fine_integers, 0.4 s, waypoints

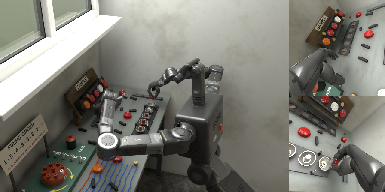R 461 -339 89, 4 1 -100, 100 1 4, 9, tips 16 34 124, 25 56 125, 6 58 125, -10 43 56, -22 42 50. L 540 121 154, 0 0 -100, -87 50 0, 74, tips 15 -2 124, 24 -91 125, 6 -91 125, -10 -40 66, -21 -39 60. Base. Camera -294 1261 1132, 39 -77 -51, -88 -47 2
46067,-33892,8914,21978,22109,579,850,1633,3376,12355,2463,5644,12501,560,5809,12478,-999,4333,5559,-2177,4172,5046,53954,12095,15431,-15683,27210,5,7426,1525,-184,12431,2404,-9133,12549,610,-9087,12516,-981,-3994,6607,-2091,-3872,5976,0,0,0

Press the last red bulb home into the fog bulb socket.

45836,-31751,7714,19553,24332,632,0,1811,5380,11519,2177,4590,12088,543,4696,11945,-1012,4361,5544,-2136,4173,5041,53956,12162,15437,-15685,27211,1,7451,1442,-169,12428,2402,-9153,12548,606,-9106,12517,-987,-3999,6604,-2062,-3865,5981,-96,83,-2
